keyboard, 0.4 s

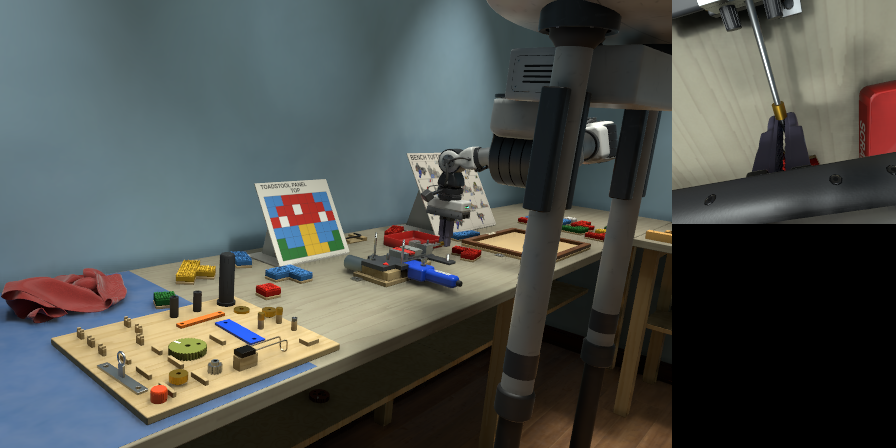R 326 339 1495, 0 100 0, -73 0 68, 5. Base. Camera 397, 1 20 98, 100 -7 0

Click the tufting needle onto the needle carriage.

> a15 s16 x5
